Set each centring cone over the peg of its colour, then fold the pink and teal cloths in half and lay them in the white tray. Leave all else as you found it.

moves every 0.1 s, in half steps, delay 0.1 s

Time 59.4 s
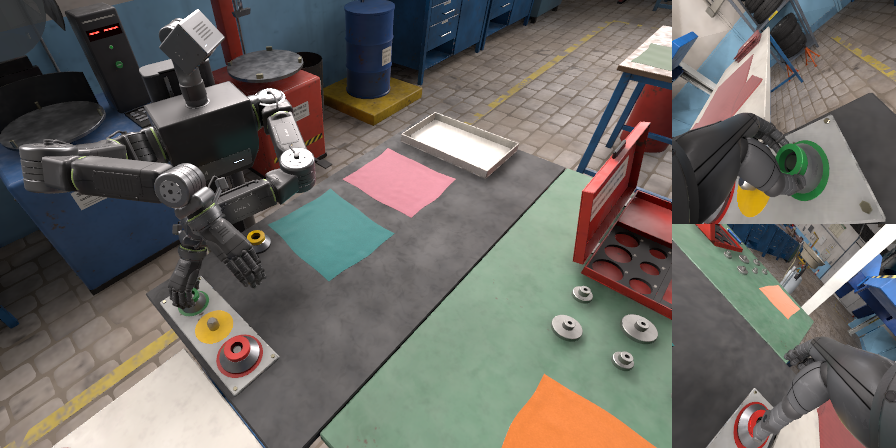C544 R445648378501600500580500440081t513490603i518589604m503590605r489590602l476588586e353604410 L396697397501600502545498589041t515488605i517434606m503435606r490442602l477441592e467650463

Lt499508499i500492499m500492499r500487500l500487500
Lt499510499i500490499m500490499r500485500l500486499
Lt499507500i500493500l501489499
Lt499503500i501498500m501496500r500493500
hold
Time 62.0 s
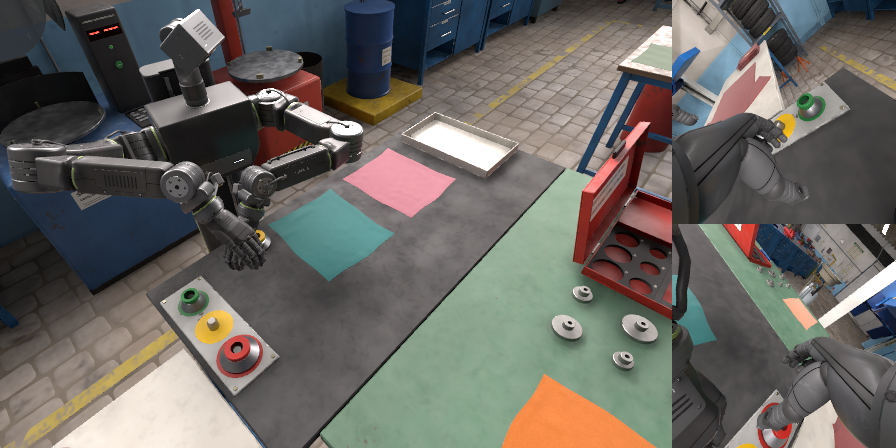C544 R442656396500600499591499458070t513500605i518580606m503584605r490581602l476583588e346605410 L434681415500600500556500583059t513497604i518425605m504425605r489424603l477423591e501644486

R474558630501454501500t500511499i500494500m500497500 L622494481500508500500
R474558633501454501500t500497499i501498500m500498500l500501499 L601496483
R472566642503452503500t500503500i508483505l500499501 L574488483
R468578652506448508500t500491500i510477509m508484503e518516489
R472576639503448508500i507483505m506488502 L514480491507500501500
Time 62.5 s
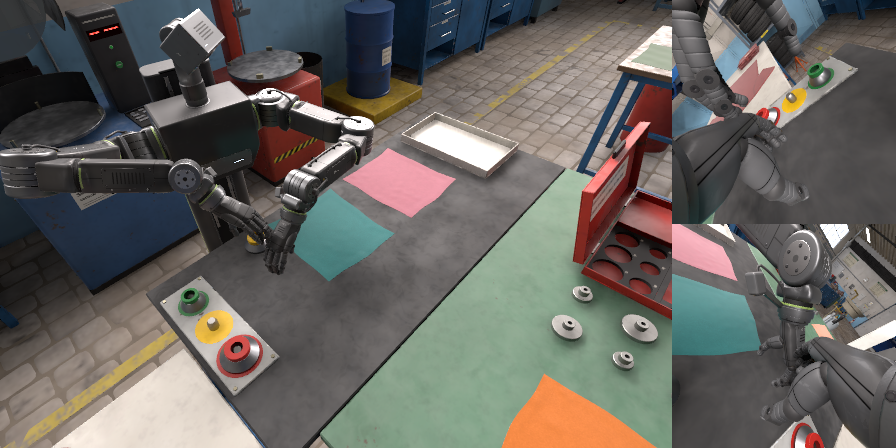C544 R437665420503600498599496485073t513505605i512592601m498589604r489580602l476582589e341607409 L457683412500600497560502580059t513497604i518425605m504425605r490424603l477424591e508646496

R474560627503452506500i501497500m502497500
R478550614502458504500i500501499m501499500
R481540596501466501500i500503499m500501500
R488528567501476501500
R492516539i500501500
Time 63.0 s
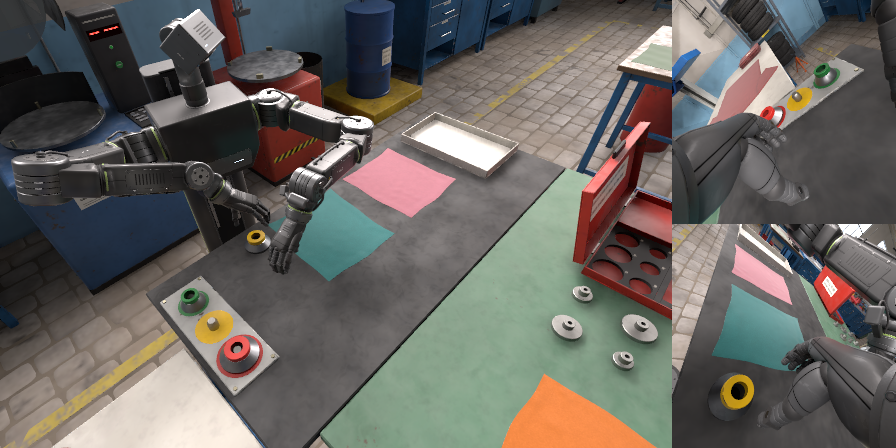C544 R433678446500600499599500517067t513499605i518578605m504579605r489580602l476581590e348610407 L459681411500600500560500580059t513497604i518425605m504425605r490424603l477423591e507645495

hold
hold
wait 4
R500500500
R499500499 L497500500
hold
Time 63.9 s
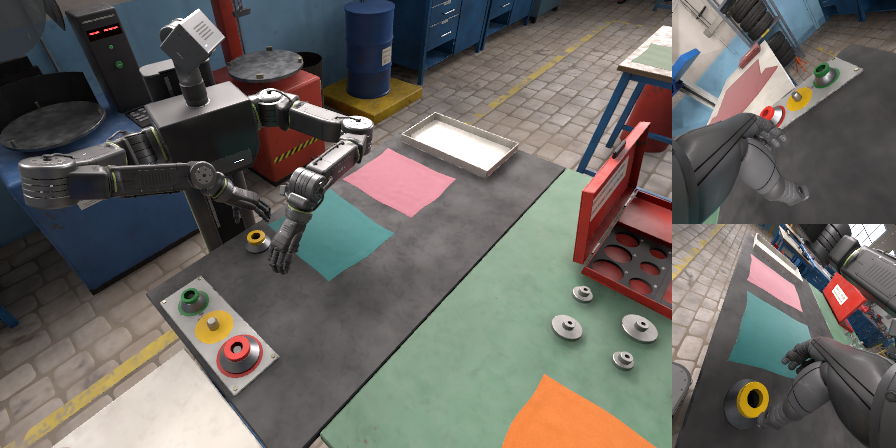C544 R432681450500600500597500522068t513499605i518579605m503579605r489580602l476581590e350611407 L459681411500600500560500580059t513497604i518425605m504425605r490424603l477423591e507645495

hold
R499500501
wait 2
R499516501e508506497
R497536503e514522491
R497558503e519538485
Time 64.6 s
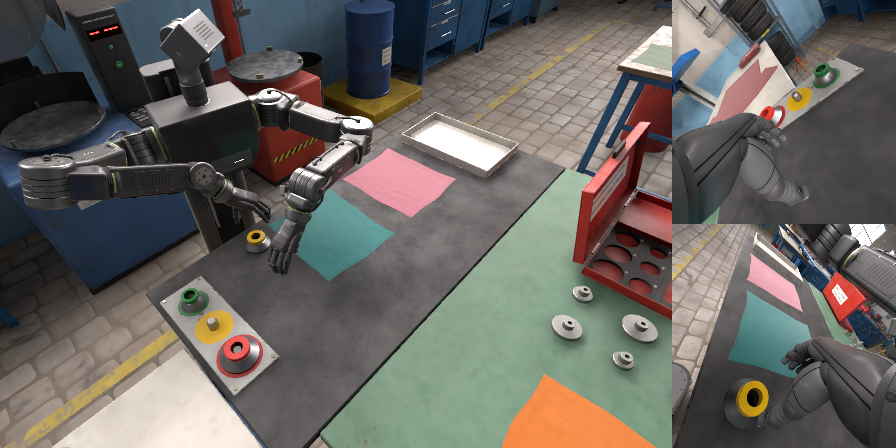C544 R432681450500600499598500522068t513499605i518579605m503579605r489580602l476581590e350611407 L459681411500600500560500580059t513497604i518425605m504425605r490424603l477423591e507645494

R497572503e520554481
R497570500
R499560501i500496500m500497500r500497500
R497548503t500503499i500494500m500495500r500495500l501498501
R497538503i500494500r500495500
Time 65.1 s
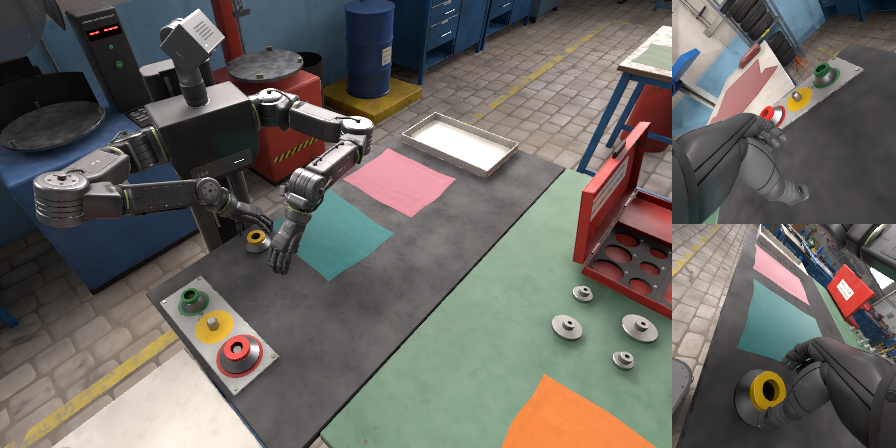C544 R431694450500600500598500522067t513499605i518578605m503579605r490580602l476581590e353621403 L459681411500600500560500580059t513497604i518425605m504425605r490424603l477423591e507645494

R497524503t500503500i500494500m500495500r500495500l501498501
R499512501t500505500i500494500m500495500r500495500l500496501
Rt500506500i500494500m500495500r500495500l500496501
Rt500504500i500495500m500495500r500495500l500496501
Rt500504500i500495500m500495500r500495500l500493500
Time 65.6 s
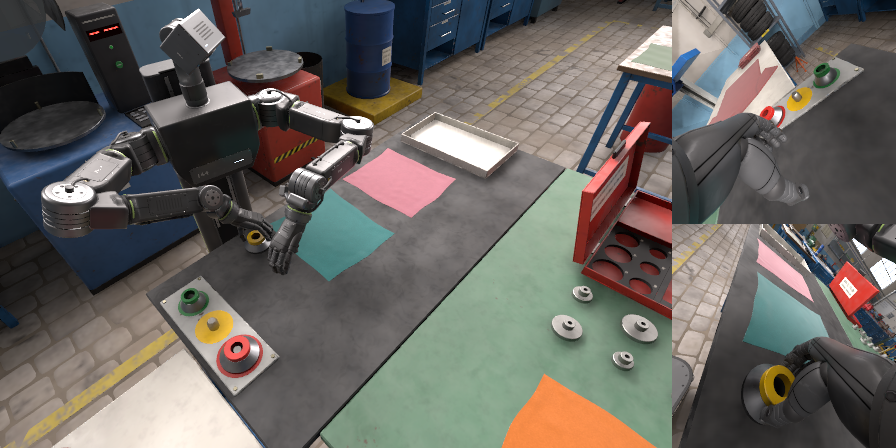C544 R431699450500600500597500522052t513505605i518569605m504571605r490571602l477576591e354626402 L459681411500600500560500580059t513497604i518425605m504425605r490424603l477423591e507645494

Rt500505500i500501500m500495500r500495500
Ri500501500m500499500r500495500l500495500
Rt500511499i500494499m500497499r500495500l500495500
Rt501523496i499487498m500493498
Rt502533492i499481497m500490497
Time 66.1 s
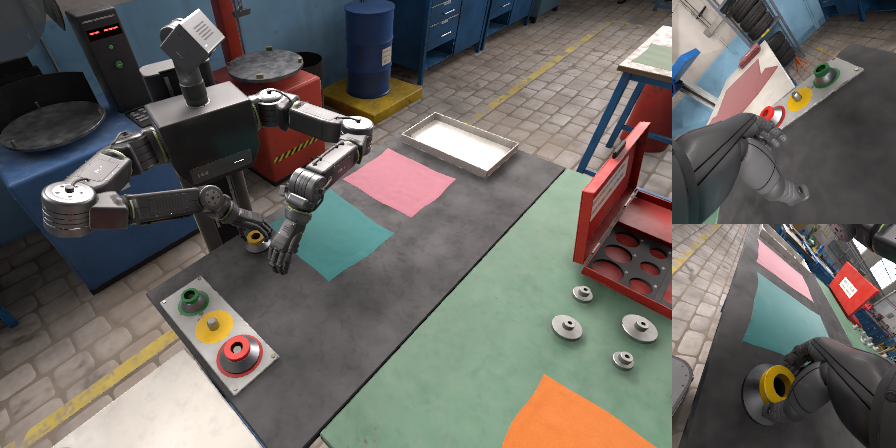C544 R431699450500600500598500522047t513509604i518568605m503568606r490564602l477568592e354626402 L459681411500600500560500580059t513497604i518425605m504425605r490424603l477423591e507645494

hold
Rt502533491i500480496m500488497r500498500l500497500
hold
R501496501r500498500
R501494501i499480496m501488497r500495499
R500490503
R500476503
R500456503
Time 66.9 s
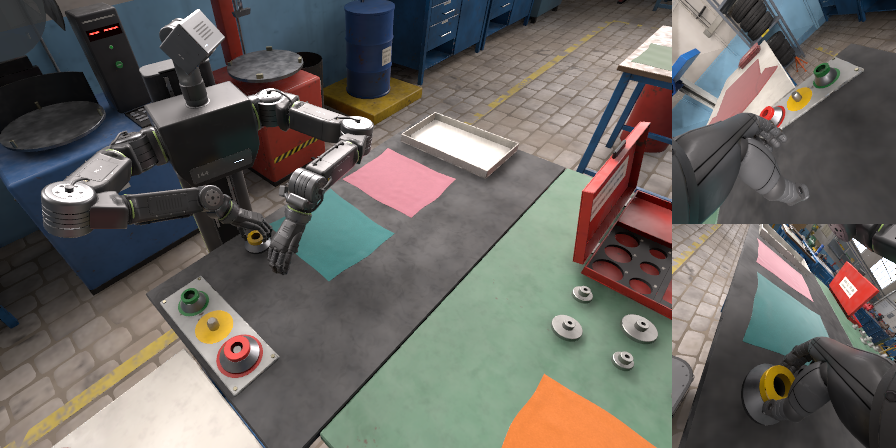C544 R431699450500600500598500522044t514511605i518566605m503567605r489560602l477562592e354625402 L459681411500600500560500580059t513497604i518425605m504425605r490424603l477423591e507645494

R497430497501502499500
R495402485500506500500
R487404458500516500500e442430528
R480428423500528500500e425454524
R473460395500538500500e417488517
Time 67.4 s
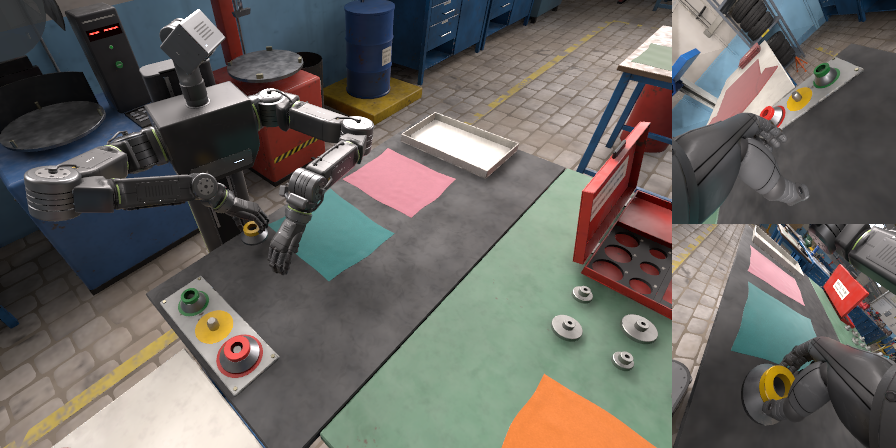C544 R431686447500600500598500519044t514511605i518566605m503567605r489560602l477562592e349615405 L459681411500600500560500580059t513497604i518425605m504425605r490424603l477423591e507645494

R470482378500544500500e417510511
R468490374500546500500e426518511
R468494371500546500500e434520510
R469494373499546501500e445518510
R469494373497546500500t500533491e457518509
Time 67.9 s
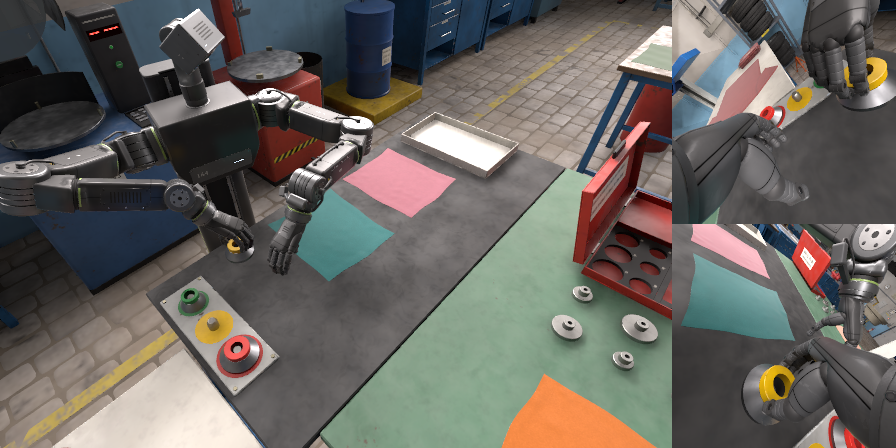C544 R425682424500600501600500490044t513511605i518566605m503567605r489560602l477562592e332615408 L459681411500600500560500580059t513497604i518425605m504425605r490424603l477423591e507645494

R468492371497548500500e461532505
R468492371497548500500
R468492374499548501500
R468494377499546501500
R473492392497540500500
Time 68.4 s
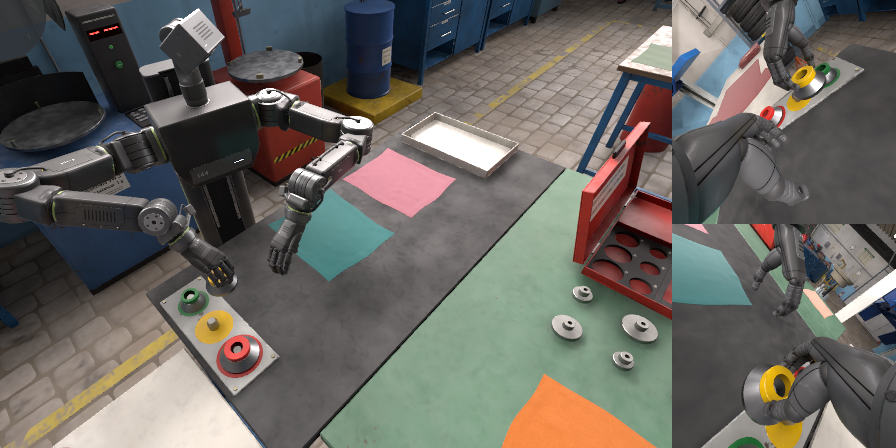C544 R419681397500600501591500459044t512511605i519566605m503567605r489560602l477562592e324621409 L459681411500600500560500580059t513497604i518425605m504425605r490424603l477423591e507645495

R479494413497532500500
R484494443497522500500
R493494469
hold
Rt503533491i498481496m500488498
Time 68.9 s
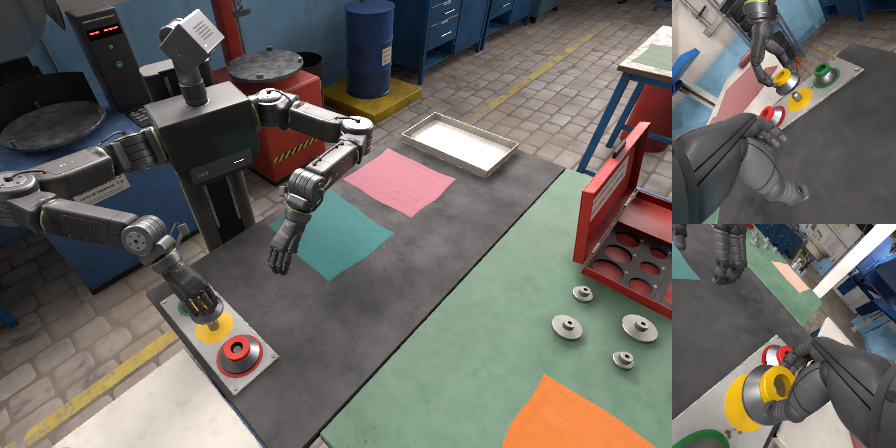C544 R414681380500600501580500440044t512511605i519566605m503567605r489560602l477562592e323622409 L459681410500600500560500580059t513497604i518425605m504425605r490424603l477423591e507645495

hold
hold
hold
hold
R500492506
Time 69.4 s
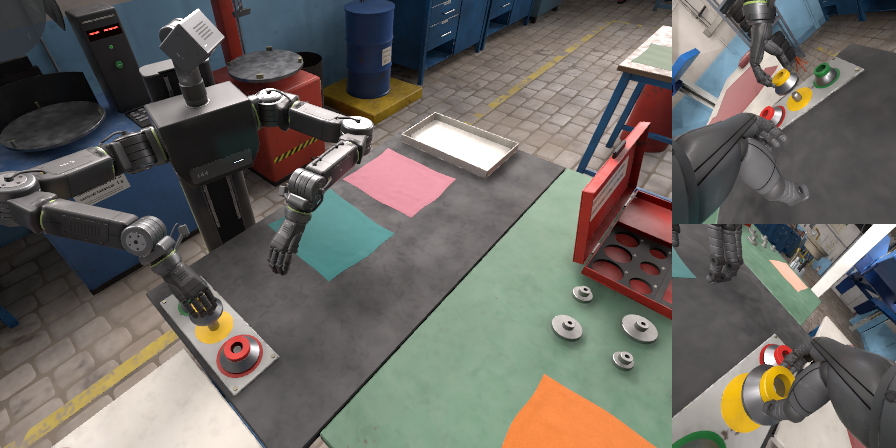C544 R414681380500600500580500440044t513511605i517566605m503567606r489560602l477562592e323622409 L459681411500600500560500580059t513497604i518425605m504425605r490424603l477423591e507645495

hold
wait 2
R501512501501500501500
R503532500503500503500
R503544500
R501546501
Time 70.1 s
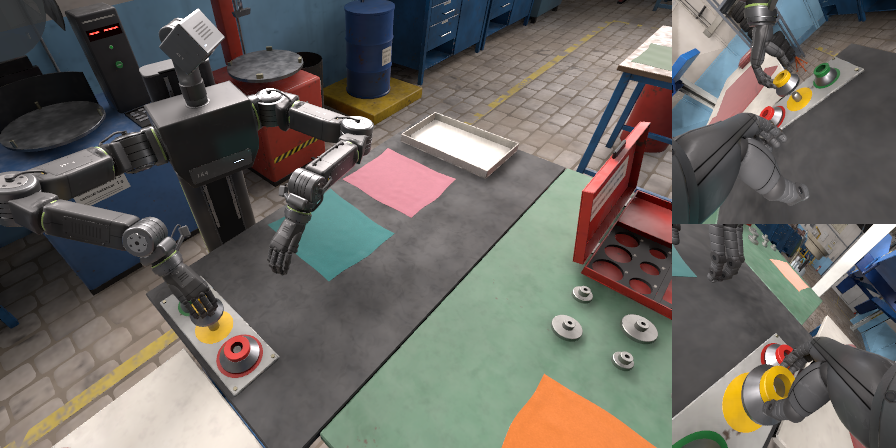C544 R415683380499600501580501440044t513511605i517566605m503567606r489560602l477562592e324623409 L459681411500600500560500580059t513497604i518425605m504425605r490424603l477424591e507645495

R501540501e508526491
R500538503t501533491m501488497
R500536503
R499534504
R499522504
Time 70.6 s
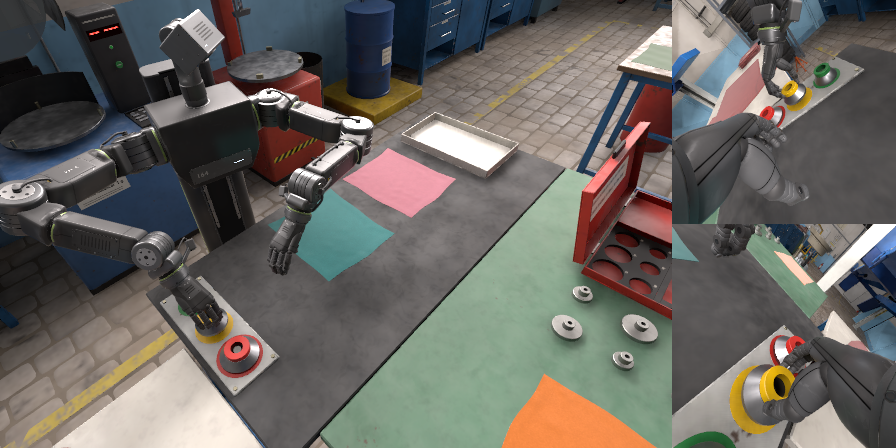C544 R415693379499600502580502440044t513511605i517566605m503567606r489560602l477562592e325628407 L459681411500600500560500580059t513497604i518425605m504425605r490424603l477423591e507645494

hold
hold
hold
hold
R500498503t500518498i500490499m501494499r501498500 L519498515500502500500t500502500i500498500m500498500r500498500l500498499
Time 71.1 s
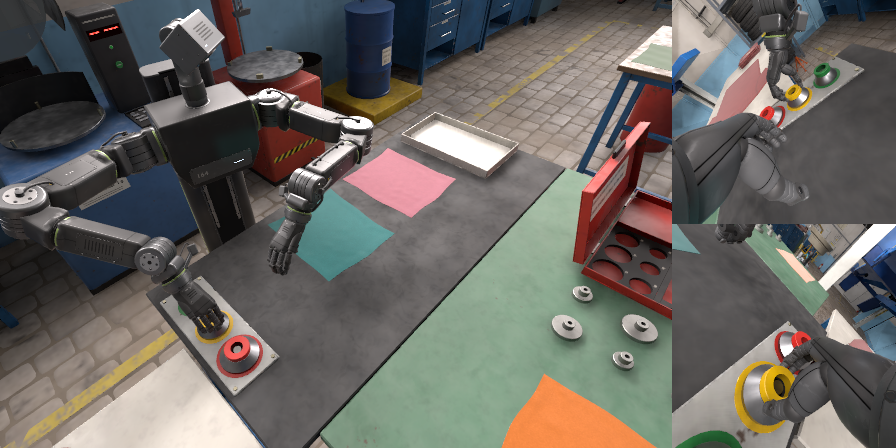C544 R415697380499600502580502440044t513511605i517566605m503567606r489560602l477562592e326629407 L459681411500600500560500580059t513497604i518425605m504425605r490424603l477423591e507645495

Rt499500500i500499500m500499500r500499500 L542498525
Rt500499500i500501500m500501500r500501500l500501500 L573498542499504499500
Rt500499500i500502500m500502500r500502500l500502500 L596498552497506500500
Rt500499500i500502500m500503500r500503500l500503500 L611498559499506501500l499497499e534504576
R500498503t500498500i500503500m500503500r500503500l500504500 L616498562499508501500
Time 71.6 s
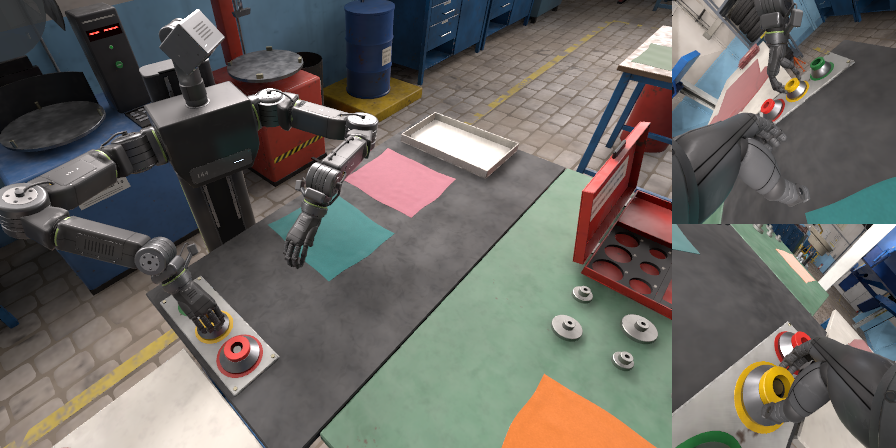C544 R415697380499600501580502440049t513507605i518568605m503569606r489561602l477563592e326629407 L471681417500600499562501578063t513499604i518423605m504423605r489423603l478424591e511646502

Rt500493499i500508500m500507500r500512500l500512500 L618500563
R499496501t500490500i500512500m500511500r500514500l500514499 L618500563500508500500
R499474501t500493500i500509500m500508500r501514500 L616500562500508500500
R502450507t500499500i500501500m500502499r501506500 L611498559
R511428529500492500500m500498499 L592498551500506500500
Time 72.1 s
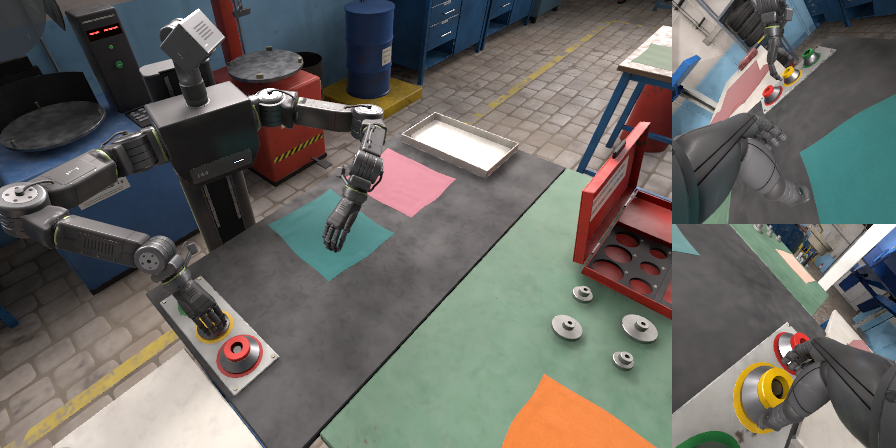C544 R415695380499600501580502440069t513498605i518580606m503580606r489577602l477578591e326629407 L495681429499600498566502575063t513499604i518423605m504423605r489423603l477422591e517648517

R524424557500482500500 L570498539
R540442587500472500500t500501500 L541498523
R551466611500464500500e532474494 L519500512
R557486625501460499500e546474491
R559494631501456499500e556476489
